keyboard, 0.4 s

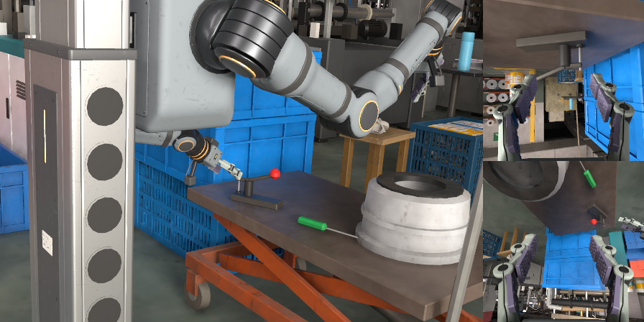R 384 187 1431, -13 80 58, -97 2 -25, 70. L -16 477 1718, 52 57 64, -78 0 63, 70. Camera 594, 1 25 97, 100 -6 0

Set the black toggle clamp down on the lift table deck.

esc
